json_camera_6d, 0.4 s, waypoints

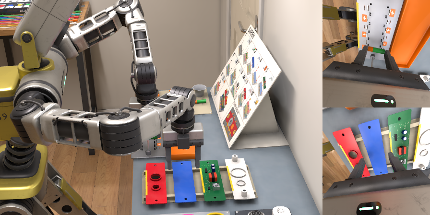R 63 160 1495, 4 88 47, 100 -5 0, 68. L -37 82 1680, 5 88 47, 100 -1 -8, 49. Base. Camera 912, -5 -88 -47
{"right": {"position": [0.063, 0.160, 1.495], "rotation": [-0.023, -0.473, 0.881, 0.999, -0.047, 0.001], "gripper": 0.068}, "left": {"position": [-0.037, 0.082, 1.680], "rotation": [0.061, -0.476, 0.877, 0.997, -0.015, -0.078], "gripper": 0.049}, "base": [0.000, 0.000, 0.000]}

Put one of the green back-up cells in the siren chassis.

{"right": {"position": [0.063, 0.159, 1.496], "rotation": [-0.028, -0.472, 0.881, 0.999, -0.052, 0.004], "gripper": 0.068}, "left": {"position": [-0.046, 0.088, 1.670], "rotation": [-0.020, -0.466, 0.884, 0.999, -0.049, -0.003], "gripper": 0.042}, "base": [0.000, 0.000, 0.000]}
